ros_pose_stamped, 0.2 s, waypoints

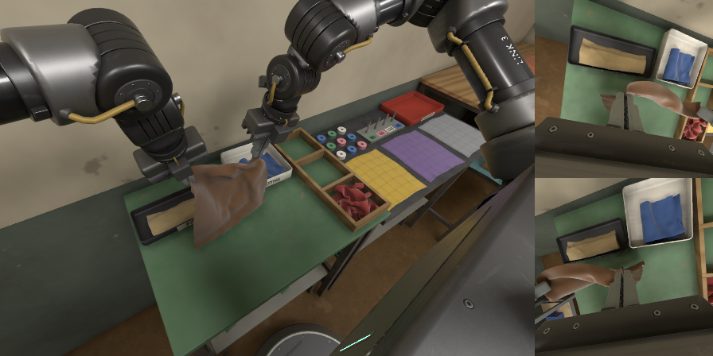R 516 -84 231, 27 16 -95, -3 -98 -18, 2. L 529 90 232, 25 -18 -95, -9 -98 16, 3. Base. Camera 161 175 615, 52 -43 -74, -60 -80 5
right_pose: {position: {x: 0.5158, y: -0.0844, z: 0.2310}, orientation: {x: -0.987, y: 0.028, z: -0.134, w: 0.087}}
right_gripper: {position: 0.0023}
left_pose: {position: {x: 0.5291, y: 0.0899, z: 0.2323}, orientation: {x: 0.988, y: -0.033, z: 0.127, w: 0.085}}
left_gripper: {position: 0.0032}
base: {forward: 0.0000, left: 0.0000, turn_left: 0.000}

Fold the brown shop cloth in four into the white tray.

right_pose: {position: {x: 0.5225, y: -0.0850, z: 0.2557}, orientation: {x: -0.984, y: 0.036, z: -0.152, w: 0.089}}
right_gripper: {position: 0.0055}
left_pose: {position: {x: 0.5340, y: 0.0905, z: 0.2570}, orientation: {x: 0.985, y: -0.034, z: 0.144, w: 0.086}}
left_gripper: {position: 0.0024}
